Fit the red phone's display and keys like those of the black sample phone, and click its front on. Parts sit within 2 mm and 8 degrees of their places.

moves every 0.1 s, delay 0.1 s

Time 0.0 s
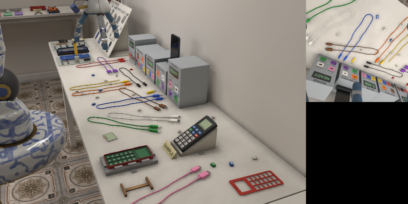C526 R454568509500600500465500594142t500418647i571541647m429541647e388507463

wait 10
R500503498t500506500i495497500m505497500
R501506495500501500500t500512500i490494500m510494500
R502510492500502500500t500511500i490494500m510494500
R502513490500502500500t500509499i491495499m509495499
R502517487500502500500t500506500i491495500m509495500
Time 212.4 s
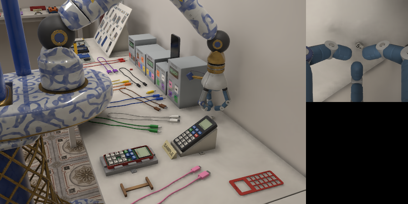C526 R555630499500600500582500557018t500483632i515508633m485508633e495515511

R501502500
hold
hold
hold
R500502499500509500500e501505506
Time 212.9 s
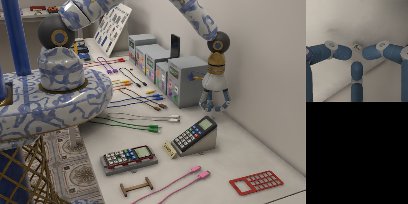C526 R555631499500600500582500557018t500483632i515508633m485508633e495516511

R501506500500519500500
R502509501500529500500
R502510500500533499500
R501509499500530499500
R501508500500523500500
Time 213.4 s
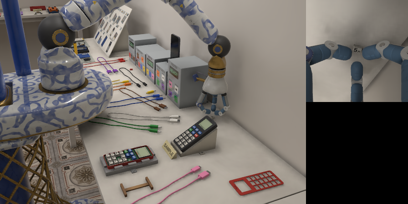C526 R556635499500600500598500519018t500483632i515509633m485508633e496520515

R501508500500514500500
R500509500500506500500
R500507500
R500504500t500503500i497498500m503499500
R500502500t500505500i495497500m505498500
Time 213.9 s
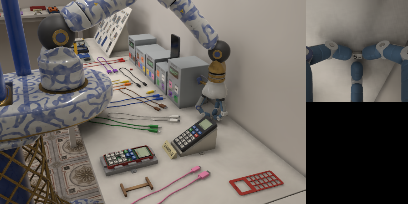C526 R556639499500600500600500501018t500483632i515508633m485508633e497524516

Rt500505500m505497500
Rt500502500i498499499m502499499
Rt500503498i495497496m504497496
hold
Rt500503498i495497497m505497497
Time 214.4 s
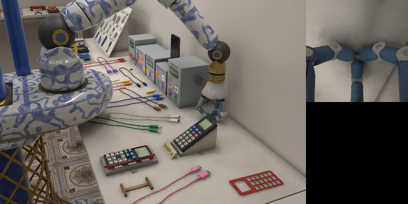C526 R556639499500600500600500501009t500488632i510506632m489506632e497524516

Rt500504498
Ri494497497m506496497
Rt500505497i493496496m507496496
Rt500506496i493496495m508495495
R500499500i492495495m508495494
R499495499t500507495i491495494m509495493
R496489497i491495493m510494493
R489480491t500508494i490494492m510494492
R481473484500501500500m511493492
